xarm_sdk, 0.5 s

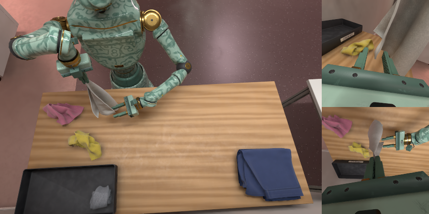R 477 -63 455, 8 -1 -100, -21 98 -2, 2. L 523 -8 175, 20 -97 -16, -98 -20 0, 37. Base. Camera 882 211 1108, -36 3 -93, 10 99 0
right.set_servo_cartesian([477.2, -63.1, 454.7, -178.6, 4.3, -167.7])
right.set_gripper_position(19)
left.set_servo_cartesian([523.5, -8.2, 175.2, 178.6, -80.8, -77.0])
left.set_gripper_position(288)
base.move(0.0, 0.0, 0.0)

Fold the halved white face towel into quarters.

right.set_servo_cartesian([477.1, -63.1, 454.9, -178.7, 4.3, -167.8])
right.set_gripper_position(8)
left.set_servo_cartesian([524.1, -16.5, 172.6, 179.2, -80.8, -77.4])
base.move(0.1, 0.1, 0.0)
